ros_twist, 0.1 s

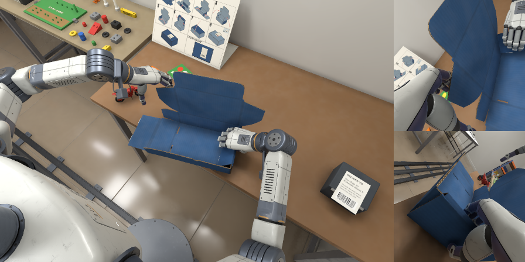R 542 -123 815, 21 24 -95, -32 93 17, 43, tips 15 22 124, 20 81 125, 4 79 125, -13 75 121, -28 75 109. L 508 170 968, 8 -4 -100, -87 49 -9, 87, tips 15 5 124, 21 -98 125, 4 -98 126, -12 -98 122, -27 -97 106. Base. Camera 177 -250 1588, 40 31 -86, 55 -83 -5

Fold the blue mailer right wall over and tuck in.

right_twist: {linear: {x: 0.003, y: -0.002, z: 0.017}, angular: {x: 0.00, y: 0.00, z: 0.00}}
right_gripper: {position: 0.028}
right_thumb: {thumb_x: 0.000, thumb_y: 0.000, thumb_z: 0.000}
right_index: {index_x: 0.000, index_y: 0.000, index_z: 0.000}
right_middle: {middle_x: 0.000, middle_y: 0.000, middle_z: 0.000}
right_ring: {ring_x: 0.000, ring_y: 0.000, ring_z: 0.000}
right_little: {little_x: 0.000, little_y: 0.000, little_z: 0.000}
left_twist: {linear: {x: 0.000, y: 0.000, z: 0.000}, angular: {x: 0.00, y: 0.00, z: 0.00}}
left_gripper: {position: 0.088}
left_thumb: {thumb_x: 0.000, thumb_y: 0.000, thumb_z: 0.000}
left_index: {index_x: 0.000, index_y: 0.000, index_z: 0.000}
left_middle: {middle_x: 0.000, middle_y: 0.000, middle_z: 0.000}
left_ring: {ring_x: 0.000, ring_y: 0.000, ring_z: 0.000}
left_little: {little_x: 0.000, little_y: 0.000, little_z: 0.000}
cmd_vel: {linear: {x: 0.000, y: 0.000}, angular: {z: 0.00}}
